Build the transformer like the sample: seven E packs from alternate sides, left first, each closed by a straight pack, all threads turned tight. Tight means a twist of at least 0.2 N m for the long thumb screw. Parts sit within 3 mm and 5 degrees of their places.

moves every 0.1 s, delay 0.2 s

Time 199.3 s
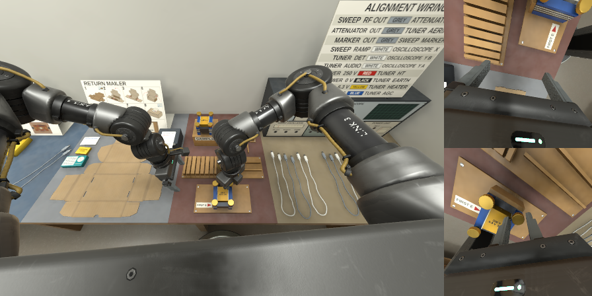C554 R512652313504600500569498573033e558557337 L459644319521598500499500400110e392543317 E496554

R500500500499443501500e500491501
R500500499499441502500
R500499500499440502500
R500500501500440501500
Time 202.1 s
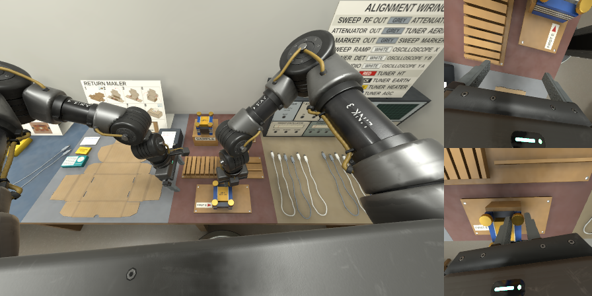C554 R512652314500600500598500520024e551540336 L459644319521598500499500400110e392543317 E496554

R500500500500559500500
R500500500500561500500
R500500500500561501500e505508501
R500500500500561501500
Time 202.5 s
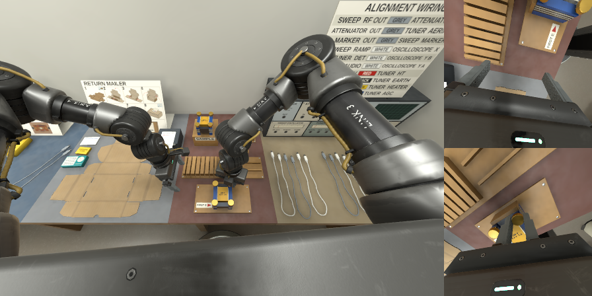C554 R512652314500600500584500445024e552543337 L459644319521598500499500400110e392543317 E496554

R500500500500561500500
R500500500500561500500
R500500499500561500500e505507501 Le500501500
R500500499500561501500
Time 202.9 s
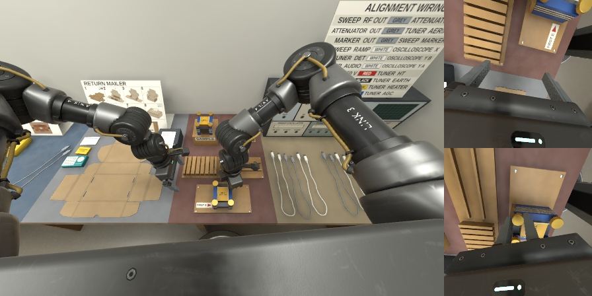C554 R512652314500600500509500400024e555546337 L459644319521598500499500400110e392543317 E496554

R500500499500560501500
R500500499500561500500e504507501 Le500499500
R500500499499560500500
R500500499499561500500
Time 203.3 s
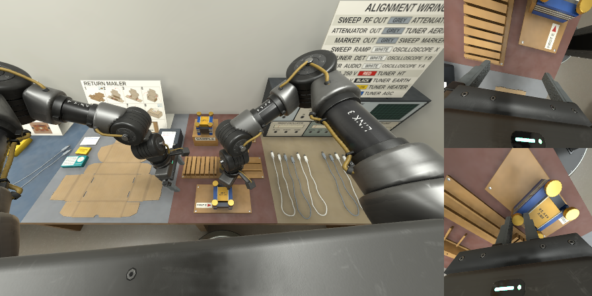C554 R512652314500600501429500430024e557549337 L459644319521598500499500400110e392543317 E496554

R500500499500561500500e504506501
R500500499500561500500
R500500499500561500500
R500500499500562501500e504507500
